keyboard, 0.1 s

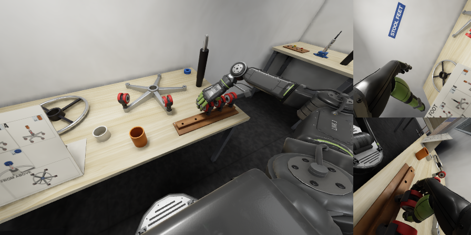R 166 440 478, -9 97 22, -91 1 -42, 63, tips 15 8 124, 21 85 126, 4 86 125, -13 86 122, -28 88 109. L -516 75 183, -51 82 25, 6 33 -94, 96, tips 15 12 123, 21 -106 124, 4 -106 125, -13 -107 122, -28 -104 102. Base. Head -25 48. Camera 519, 0 74 67, 100 0 0

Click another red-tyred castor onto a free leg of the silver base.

R> x6 thumb 0 5 0 index 0 -4 0 middle 0 -5 0 ring 0 -6 0 little 0 -4 0
